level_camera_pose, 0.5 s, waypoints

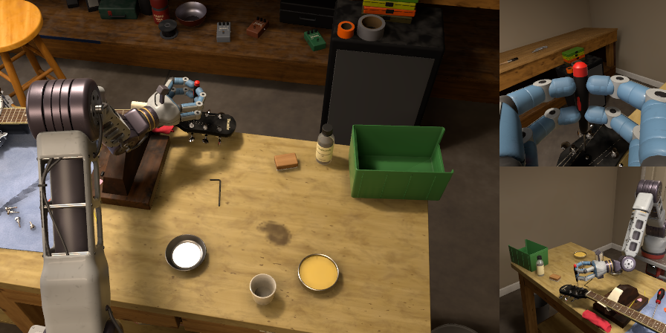R -158 1012 1035, 71 13 69, 67 14 -72, 9, tips 18 -13 130, 18 12 130, -18 9 131, -18 -10 131. Base. Camera 1194, -2 79 61, 100 2 0
R461753509571513569567514428009t500500500i500500500m500500500r500500500 B500500500

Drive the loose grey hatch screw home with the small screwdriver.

R460753509514502599597519486000t501516489i501473478m500477483r500525480
